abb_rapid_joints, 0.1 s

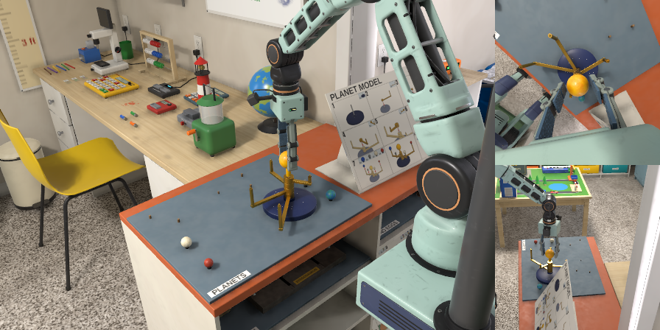R joints 7 28 1 100 0 51 -72, 522 -53 164, 0 0 -100, 92 -40 0, 57. Torso joints 320. Camera -286 645 747, 71 -50 -49, -60 -79 -7
MoveAbsJ [7.1,28.3,1.1,100.5,-0.5,51.3,-72.4], vmax, fine, tool0;
g_MoveTo 57.4;
Set_torso [320.2];

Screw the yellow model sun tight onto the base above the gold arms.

MoveAbsJ [11.9,28.5,7.2,100.4,-4.2,51.5,-95.4], vmax, fine, tool0;
